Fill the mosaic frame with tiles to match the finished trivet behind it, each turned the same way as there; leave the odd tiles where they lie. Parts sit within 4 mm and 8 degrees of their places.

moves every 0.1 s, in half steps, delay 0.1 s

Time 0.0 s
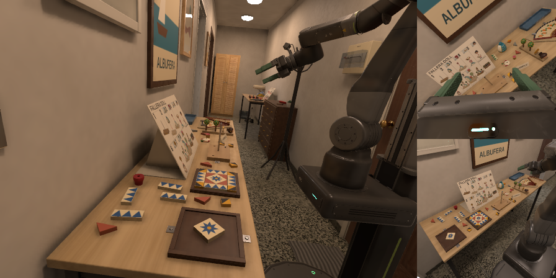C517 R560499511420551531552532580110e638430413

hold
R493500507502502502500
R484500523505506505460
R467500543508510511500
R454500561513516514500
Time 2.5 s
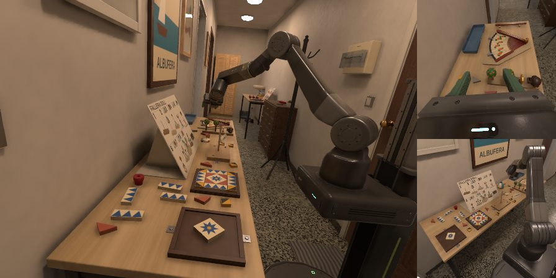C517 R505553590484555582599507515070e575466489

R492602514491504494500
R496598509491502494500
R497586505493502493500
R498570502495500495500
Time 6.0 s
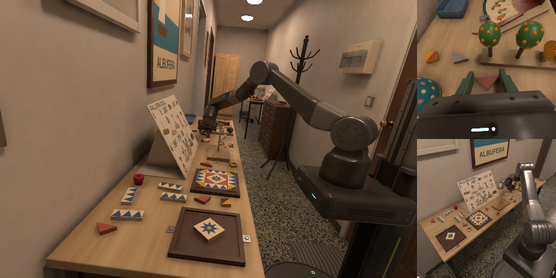C517 R503593592491564576599500511054e563493502

R502496498500500500490
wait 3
R502498498
hold
hold
R502478498
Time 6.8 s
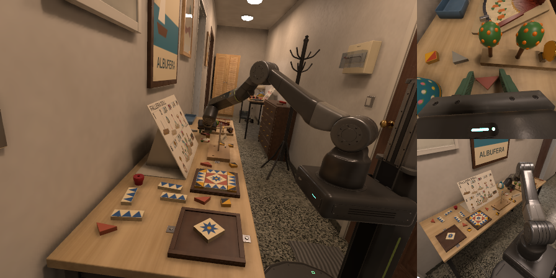C517 R503593593491565576599500511054e563493502

R502454498502500502500
R501428494505498503500
R498412490505498505500
R494400481505496507500
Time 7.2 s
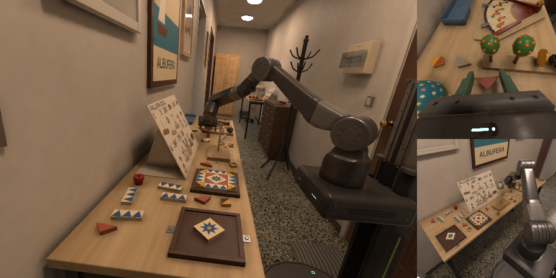C517 R503584592490563577599501512054e565488499

R490396467507490505500
R484406446505484503500
R480424424502480502500
R479452406500476498500
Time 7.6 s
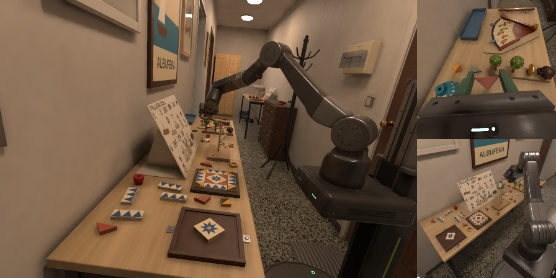C517 R500564585482560578598504519054e570472491

R479478394499472494500
R477492388497470492500
R481498388497468492500
R485498387497468494500
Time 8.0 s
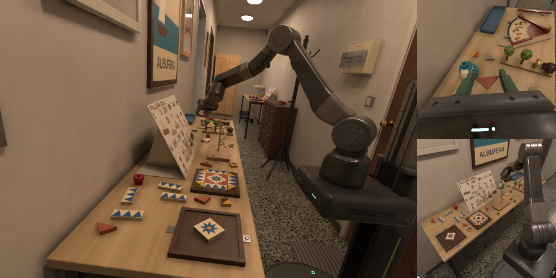C517 R494557563469561573592501538054e573461480

R485500385497470496500
R487500384497470496500
R491500384497470496500
R493498383497468496500
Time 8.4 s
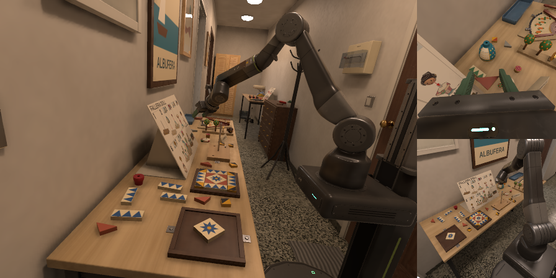C517 R491557539456563563581498558054e575453470

R495498383499468496500
R499500384500470498500
R499500382500470498500
R501500382500470498500
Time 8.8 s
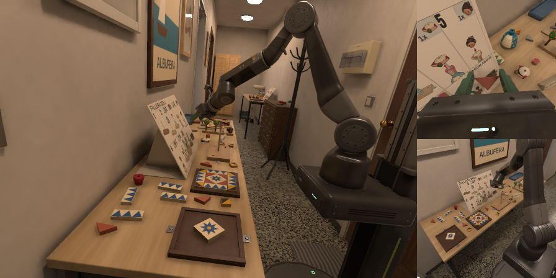C517 R489557511443565550563497577054e579446458

R505500383500468500500
R507500383498468500500
R509500382498470500500
R511502382500468502500
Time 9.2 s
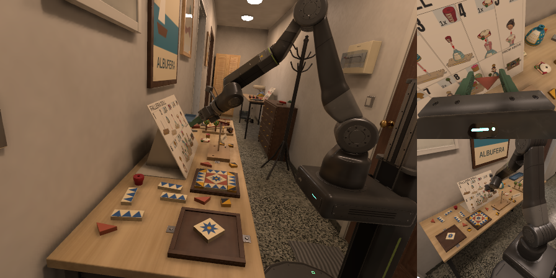C517 R489557486433566536544496590054e583442451

R513502382500468502500
R515502381500468502500
R517500381500468502500
R519502383500468502500
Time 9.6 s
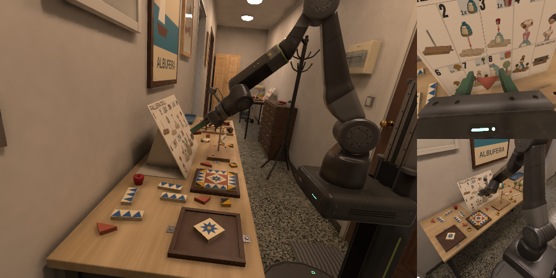C517 R491557464427565522525496597054e585440445

R519502383499468504500
R521502382499468504500
R523502384499468504500
R525502384501466504500
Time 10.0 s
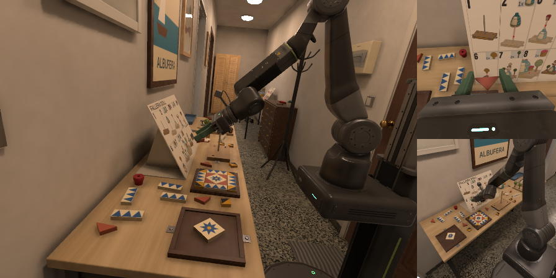C517 R494557439422563504502496600054e587438438

R525500384501466506500
R528500385499466506500
R530500385497466507500
R530500385499466506500
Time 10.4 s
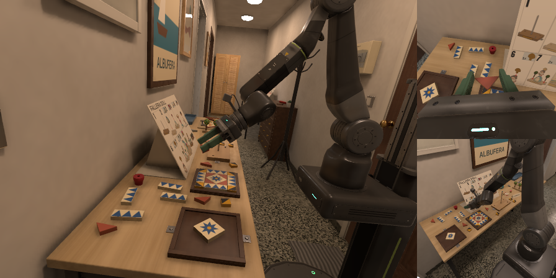C517 R499557414421560485478495597054e587437431

R532502386499466506500
R534506388497466507500
R535514390497468505500
R532534397498470500500
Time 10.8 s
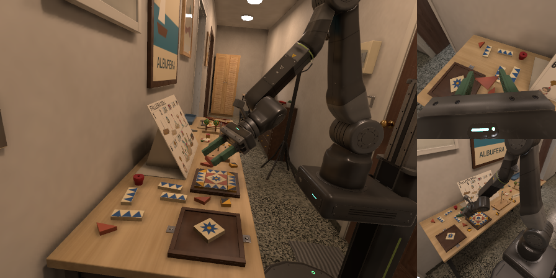C517 R506557389425556465455494589054e585438424

R530556407499472496500
R524576429502478489500
R518586452502484487500
R511582474502490487500
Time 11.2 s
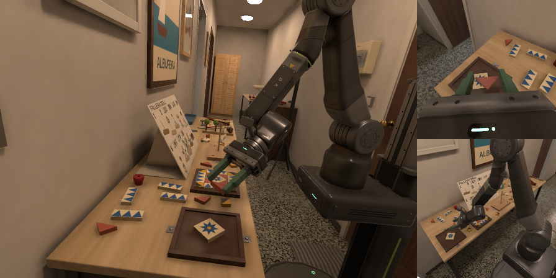C517 R512568370435558452438495578054e574445416

R506570489502496489500
R505552495502498491500
R504536499501500496500
R502518502
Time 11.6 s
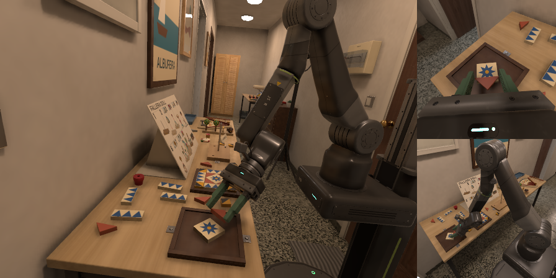C517 R513584366442564450434500575054e562455411

R502506502
hold
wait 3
R501500504
hold
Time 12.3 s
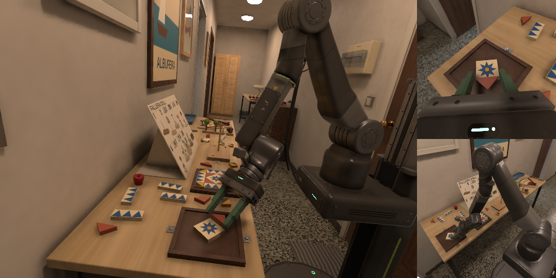C517 R513587366442564450434500575054e559457410

hold
hold
R505496503
R507498507
R507502505
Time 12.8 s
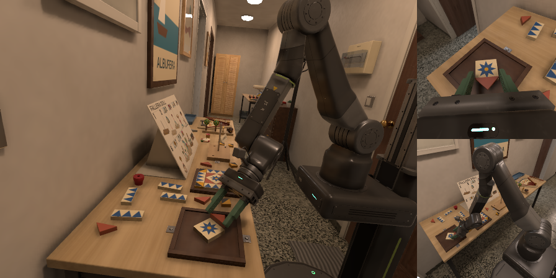C517 R513587366442564450434500575054e559457411

R503504504
R500506500
R500508500
R502508500
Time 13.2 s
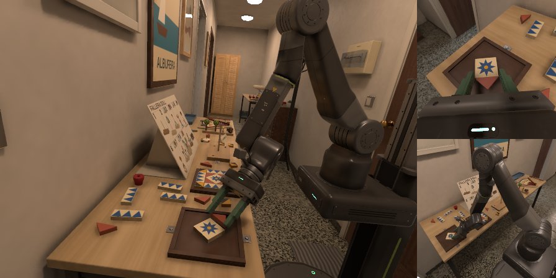C517 R514588367442564450434500575054e558458411

R502504502500500500510
hold
hold
hold
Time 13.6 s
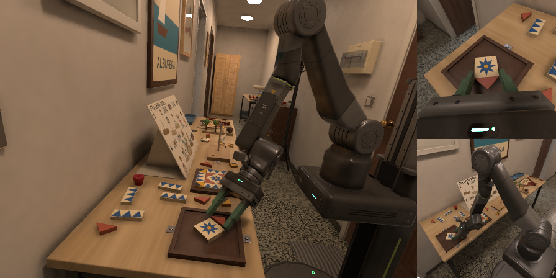C517 R514589367442565450434500575057e557459411

hold
hold
R501480504500500502500
R498464509499498504490
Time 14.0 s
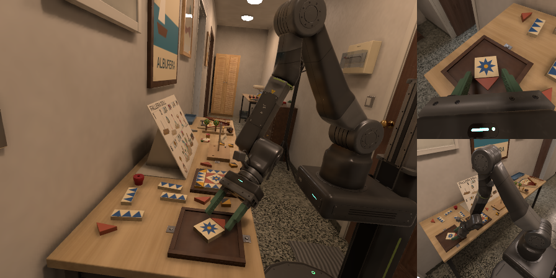C517 R514589367442565450434500575064e557459411

R489458530495492505500
R477464553495486505500
R470476569498482502500
R469488573502480500500
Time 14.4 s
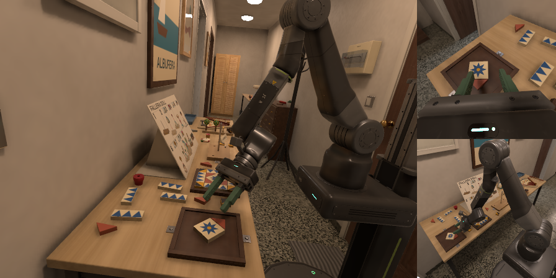C517 R510581375444561444429499570054e562454417

R468498571506478497500
R469506567507476495500
R474516558511480494500
R480524546511484494500
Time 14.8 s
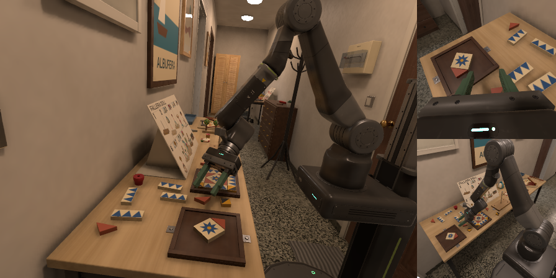C517 R503581390456565438418499557054e561453426

R491526526509490494500
R496528511505496495500
R500516502
hold
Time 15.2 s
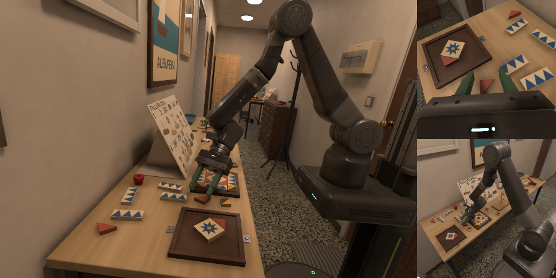C517 R501587395463569438415500552054e557457428

hold
R502500500
R502502498
R502510498500498500500
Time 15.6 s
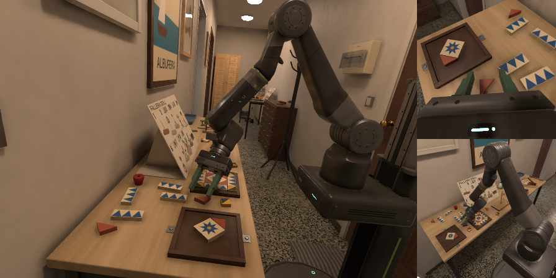C517 R501587395462569439415500552054e556458428

R504518499
R502520500
R502518500
R502514500
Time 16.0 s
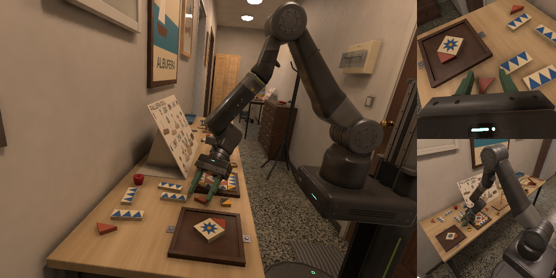C517 R501591395463569438414500551054e554460428

R502506500
R502502500
hold
R502498502500500500460
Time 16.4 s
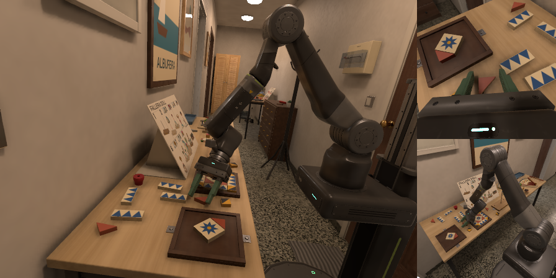C517 R501593395463569438414500551054e552462428

R502498502500500500460
R502500500500500500460
R502500500500500500460
hold
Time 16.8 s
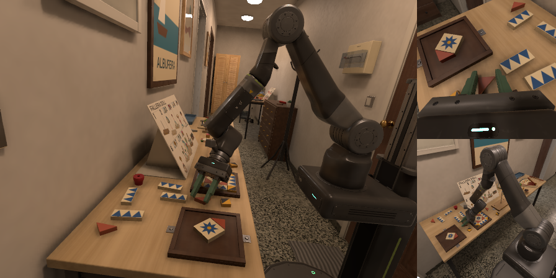C517 R501593395463569438414500551038e552462429

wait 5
R502482500
R502462498500502502500
R500444488503510504500
R500438476505518505500
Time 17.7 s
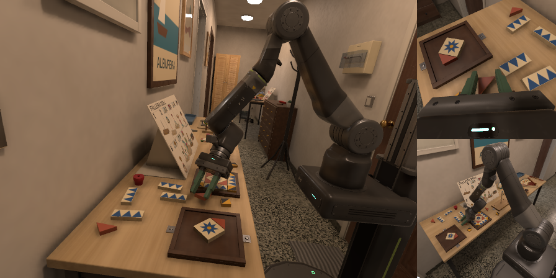C517 R501588394462569439415499553038e555459428

R497446464506526501500
R496464458506532499500
R496478456506536497500
R498486456503536495500
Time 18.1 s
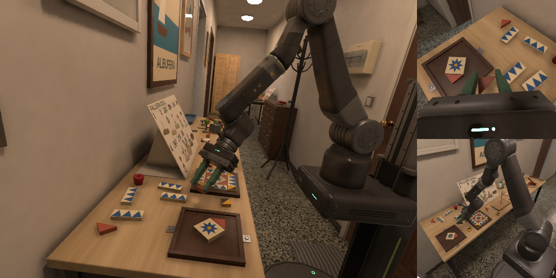C517 R500578386450572451428496569038e566450420

R498492456502536498500
R496496458502536498500
R496498458500536500500
R496496458498538502500
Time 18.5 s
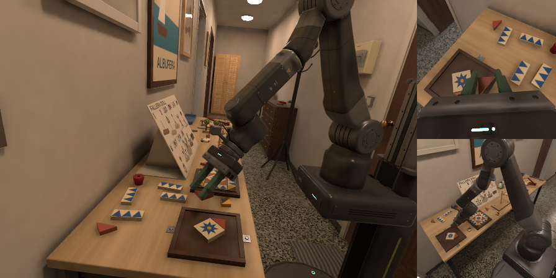C517 R499577377441574467449497586038e572448410

R499500460498536502500
R499500462496536503500
R499502462496536503500
R499504462497536505500
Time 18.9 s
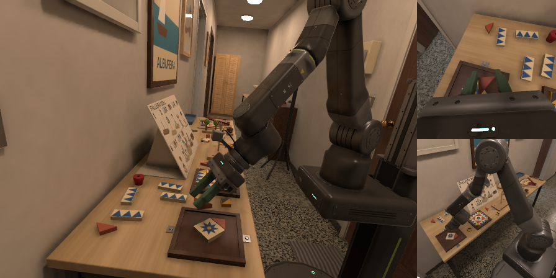C517 R498577368433572484475498597038e574449399

R499508464495534507500
R500516467495530505500
R501524473496526503500
R501532482500520502500
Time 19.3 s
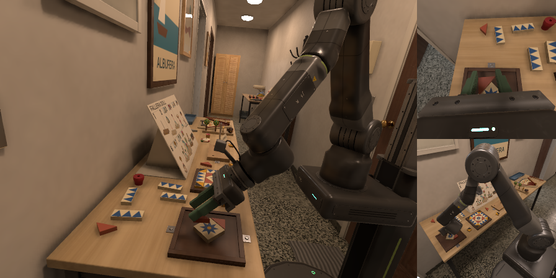C517 R497580360428570499499500600038e573454389

R500532490500510502500
R502526498500504500500
R502514502
R502504502
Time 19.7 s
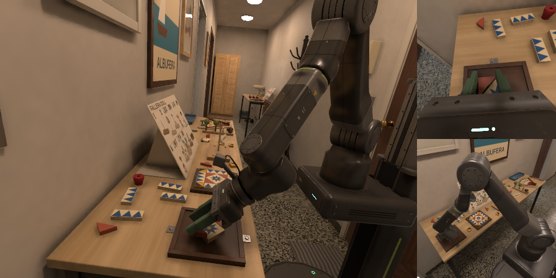C517 R497587358428569505507500600038e570460382

hold
hold
R502502502
R502506502
R502508502
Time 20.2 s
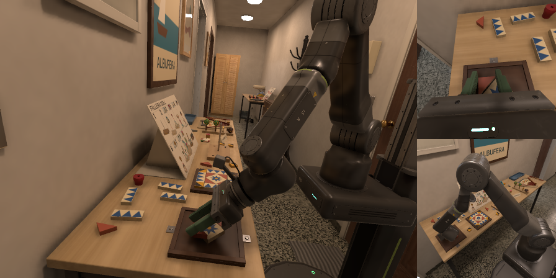C517 R497587358428569505506500600038e569460381

R503506504
R503506504
R502504502500500500510
hold
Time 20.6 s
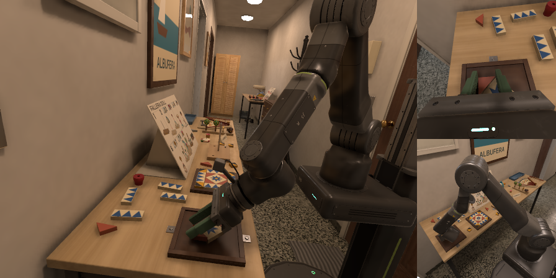C517 R497589358428569505506500600038e569462381

hold
hold
hold
hold
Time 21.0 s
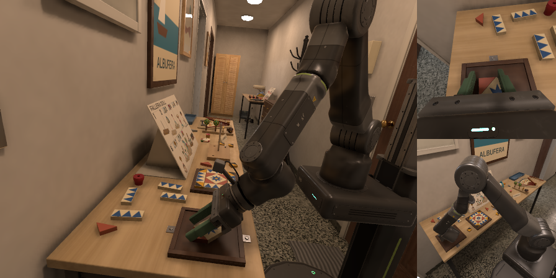C517 R497590358428569505506500600048e568462380

R500482502
R496466503498502502495
R476452502497504507500
R451450501497504507500
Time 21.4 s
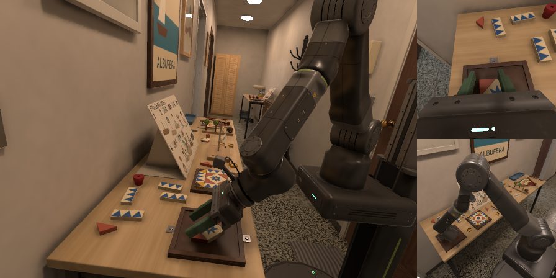C517 R497586358428569505507500600048e570460382

R425462502497506507500
R409474502499506506500
R403486502501506504500
R400494500501506504500
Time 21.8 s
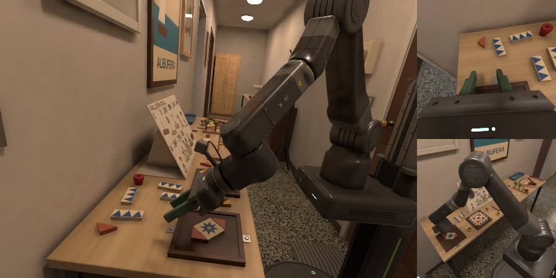C517 R482578358425566507511502599043e566460386

R400498500501504504500
R403500502
R409506502500502502500
R419514501500502502500
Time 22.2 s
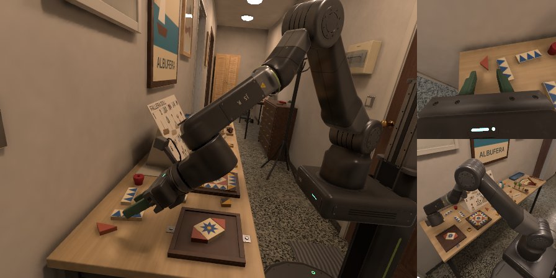C517 R460578358424564510514501599043e556469388

R437524499
R455530500500500500500
R476530502502500500500
R492526501
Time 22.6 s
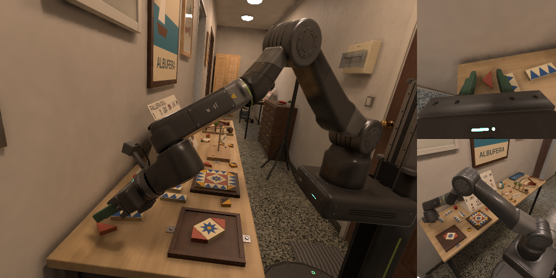C517 R445583358424564512516501599043e547480389

R502514500
hold
hold
hold
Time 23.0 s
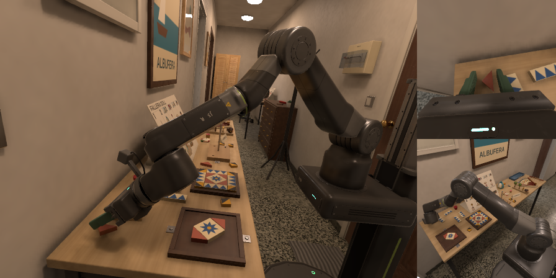C517 R444587358424564512515500599043e545483388

R502508502
R502516502
R502520502
R502518502
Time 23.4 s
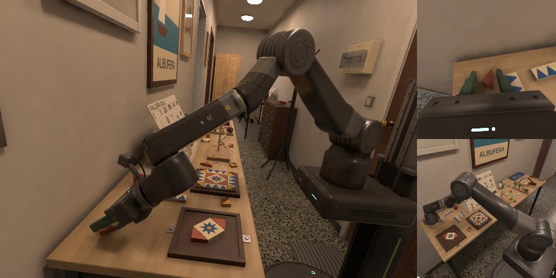C517 R444589358424564512515500599043e545484388

R502512502
R502506502
hold
hold
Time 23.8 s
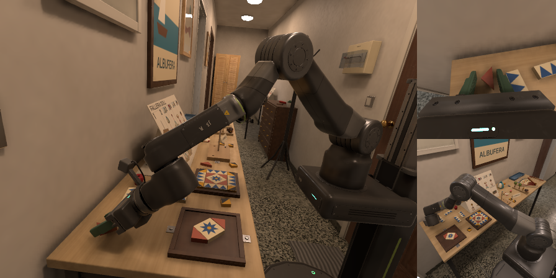C517 R444592358424564512515500599043e544486387

R502498502500500500460
R502498502500500500460
R502498502498500500460
R500498502498500500472
hold
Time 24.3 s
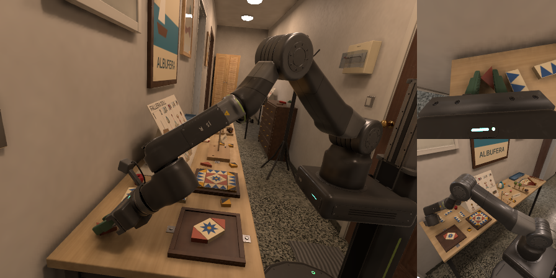C517 R444592358424564512515500599026e544486387

hold
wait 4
R502480502
R507458503500498500500
R517434503498492502500
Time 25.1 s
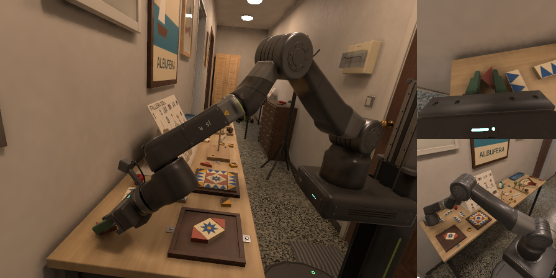C517 R444591358424564511515501599026e544485387

R533424500498486500500
R557430498500476498500
R577446496501468496500
R587468496501464494500
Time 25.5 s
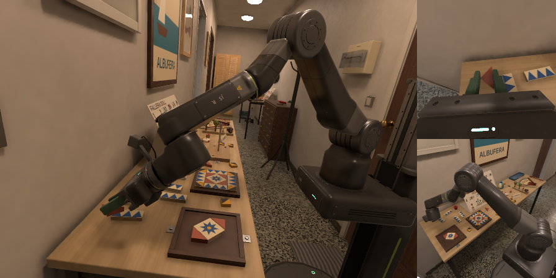C517 R453576358423564501501501600026e555467394

R591484496499462494500
R595494497499462496500
R601498498500462498500
R609502494498462500500
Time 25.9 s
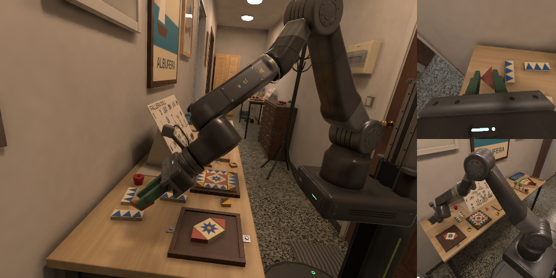C517 R470572356427567483477501597026e561459399

R613504494498462502500e527470526
R615506495497462505500e519476527
R612508500496466509500
R609520494497470507500
